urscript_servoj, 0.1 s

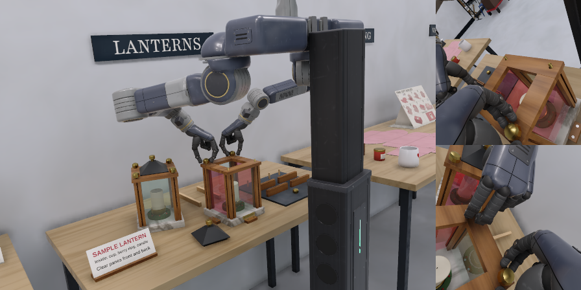R joints 65 78 -111 125 40 -53 49, 396 -149 225, -1 -1 -100, 90 44 -1, 27, tips 15 26 124, 23 68 126, 6 68 125, -10 41 59, -22 40 53. L joints 17 80 -97 73 119 -72 -82, 422 -20 226, 0 1 -100, 64 77 1, 25, tips 15 -27 124, 24 -68 126, 6 -67 125, -10 -42 56, -22 -42 51. Torso joints 693. Base. Camera -525 885 591, 68 -70 -23, -73 -68 -8
servoj([1.1373, 1.3601, -1.9442, 2.1808, 0.7026, -0.9258, 0.8549]) # right
rq_move(183) # right
set_thumb([0.015, 0.026, 0.124]) # right
set_index([0.023, 0.068, 0.126]) # right
set_middle([0.006, 0.068, 0.125]) # right
set_ring([-0.010, 0.041, 0.059]) # right
set_little([-0.022, 0.040, 0.053]) # right
servoj([0.2989, 1.3958, -1.6986, 1.2673, 2.0833, -1.2528, -1.4314]) # left
rq_move(188) # left
set_thumb([0.015, -0.027, 0.124]) # left
set_index([0.024, -0.068, 0.126]) # left
set_middle([0.006, -0.067, 0.125]) # left
set_ring([-0.010, -0.042, 0.056]) # left
set_little([-0.022, -0.042, 0.051]) # left
set_torso([0.693])
set_base([0.000, 0.000, 0.0000])

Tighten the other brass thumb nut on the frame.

servoj([1.1208, 1.5600, -2.0207, 2.0835, 1.0799, -0.5677, 0.3877]) # right
rq_move(184) # right
set_thumb([0.015, 0.026, 0.123]) # right
set_index([0.024, 0.067, 0.125]) # right
set_ring([-0.010, 0.040, 0.062]) # right
set_little([-0.022, 0.040, 0.055]) # right
servoj([0.4063, 1.4059, -1.7446, 1.4209, 2.0235, -1.0294, -1.1335]) # left
rq_move(185) # left
set_index([0.024, -0.069, 0.126]) # left
set_middle([0.007, -0.068, 0.125]) # left
set_ring([-0.010, -0.039, 0.061]) # left
set_little([-0.021, -0.040, 0.057]) # left
set_torso([0.695])
set_base([0.000, 0.000, -0.0003])
